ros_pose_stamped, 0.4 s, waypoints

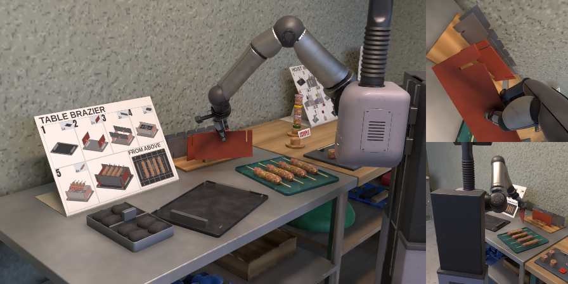R 458 -292 133, -27 -9 -96, 27 -96 2, 0, tips 13 35 104, 19 44 106, 5 44 105, -9 36 47. Base. Camera 375 1358 641, 7 -95 -30, -100 -8 2
pose: {position: {x: 0.4581, y: -0.2917, z: 0.1328}, orientation: {x: 0.980, y: 0.131, z: -0.144, w: 0.028}}
gripper: {position: 0.0000}
thumb: {thumb_x: 0.0126, thumb_y: 0.0348, thumb_z: 0.1038}
index: {index_x: 0.0189, index_y: 0.0444, index_z: 0.1056}
middle: {middle_x: 0.0046, middle_y: 0.0439, middle_z: 0.1052}
ring: {ring_x: -0.0086, ring_y: 0.0365, ring_z: 0.0471}
base: {forward: 0.0000, left: 0.0000, turn_left: 0.000}

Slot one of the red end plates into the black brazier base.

pose: {position: {x: 0.4296, y: -0.1684, z: 0.1246}, orientation: {x: 0.981, y: -0.115, z: -0.157, w: -0.001}}
thumb: {thumb_x: 0.0157, thumb_y: 0.0648, thumb_z: 0.0868}
index: {index_x: 0.0160, index_y: 0.0272, index_z: 0.0962}
middle: {middle_x: 0.0038, middle_y: 0.0280, middle_z: 0.0951}
ring: {ring_x: -0.0086, ring_y: 0.0366, ring_z: 0.0471}
base: {forward: 0.0001, left: -0.0001, turn_left: 0.000}
